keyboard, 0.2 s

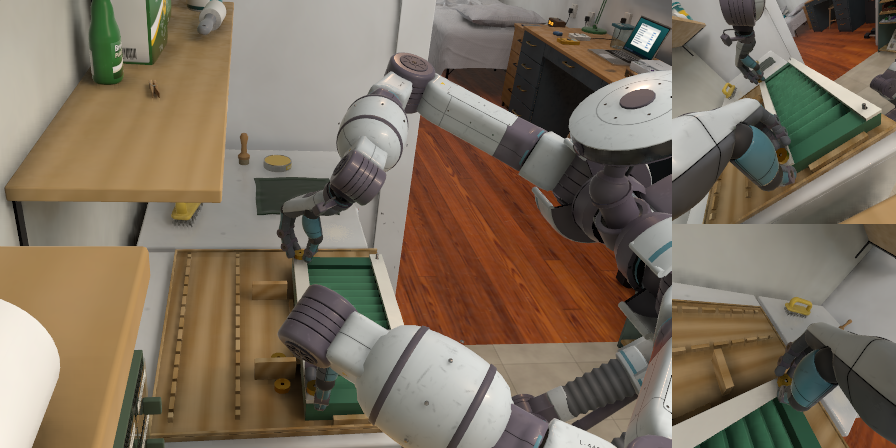R -26 747 1232, -4 100 3, -72 -5 69, 16, tips 16 38 152, 34 70 153, 9 79 155. L 27 748 819, -1 100 4, 8 4 -100, 38, tips 22 -29 153, 33 -87 155, 9 -88 154. Base. Camera 825, 3 48 88, 100 -7 0

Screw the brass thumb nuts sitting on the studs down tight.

R> x14 thumb 2 0 0
